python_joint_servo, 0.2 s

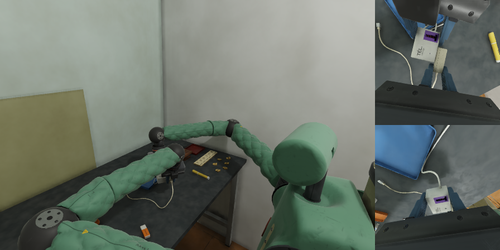R joints 101 49 -91 109 112 -91 104, 700 -184 96, -19 17 -97, -69 -72 1, 49. L joints 102 21 -91 118 81 -74 57, 624 -161 99, 29 -28 -91, -68 -73 0, 21. Torso joints 446. Camera 160 565 689, 43 -84 -33, -89 -46 2
right.servo_j([1.755, 0.858, -1.595, 1.896, 1.961, -1.588, 1.816])
right.gripper.move(0.049)
left.servo_j([1.783, 0.363, -1.580, 2.062, 1.422, -1.293, 0.998])
left.gripper.move(0.021)
torso.move(0.446)

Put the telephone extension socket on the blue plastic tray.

right.servo_j([1.755, 0.858, -1.594, 1.896, 1.959, -1.582, 1.824])
right.gripper.move(0.039)
left.servo_j([1.782, 0.362, -1.577, 2.063, 1.423, -1.288, 0.992])
left.gripper.move(0.000)
